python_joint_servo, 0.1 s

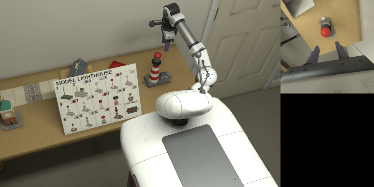R joints 62 112 -78 70 -72 109 -65, 762 -230 295, -1 0 -100, 98 -20 -1, 53. Torso joints 633. Base. Camera -363 426 1548, 55 -27 -79, -35 -94 7
arm.servo_j([1.079, 1.956, -1.356, 1.221, -1.263, 1.898, -1.137])
arm.gripper.move(0.053)
torso.move(0.633)
base.move(0.000, 0.000, 0.000)

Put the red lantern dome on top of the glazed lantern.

finish()
